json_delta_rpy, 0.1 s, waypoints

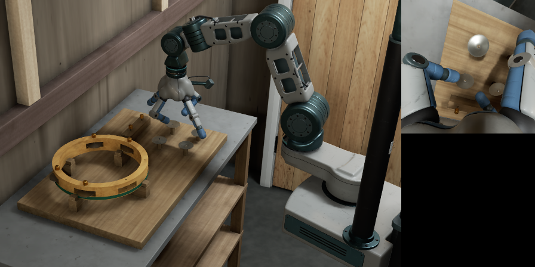R 594 121 920, 0 0 -100, 15 99 0, 49, tips 0 -34 130, 122 0 140, 0 34 132, -123 0 139. Camera -557 1405 1928, 54 -66 -52, -76 -65 4

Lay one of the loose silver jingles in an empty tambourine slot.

{"arm": {"position": {"x": -0.5, "y": -0.4, "z": 0.3}, "rotation": {"roll": 0.0, "pitch": 0.1, "yaw": -0.5}, "grip": 0.29, "thumb": {"thumb_x": 0.0, "thumb_y": 0.9, "thumb_z": -1.2}, "index": {"index_x": 2.0, "index_y": 0.0, "index_z": -2.0}, "middle": {"middle_x": 0.0, "middle_y": -2.0, "middle_z": -5.0}, "ring": {"ring_x": -1.0, "ring_y": 0.0, "ring_z": -1.0}}}
